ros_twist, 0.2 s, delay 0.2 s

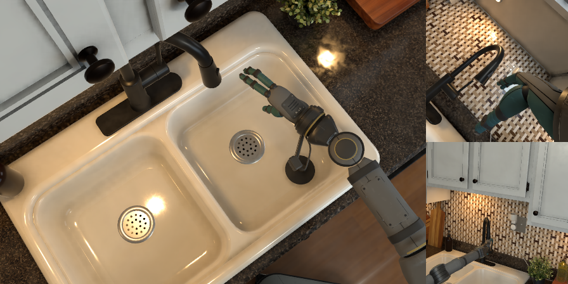R 394 -563 1188, 61 -41 -68, 57 -37 73, 81, tips 13 -10 103, 18 89 104, 3 90 105. Camera 426 -213 2038, 4 -26 -96, -99 -17 0

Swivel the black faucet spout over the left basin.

twist: {linear: {x: 0.080, y: -0.068, z: -0.011}, angular: {x: -0.15, y: -0.20, z: -0.24}}
gripper: {position: 0.081}
thumb: {thumb_x: 0.000, thumb_y: 0.000, thumb_z: 0.000}
index: {index_x: 0.000, index_y: 0.000, index_z: 0.000}
middle: {middle_x: 0.000, middle_y: 0.000, middle_z: 0.000}
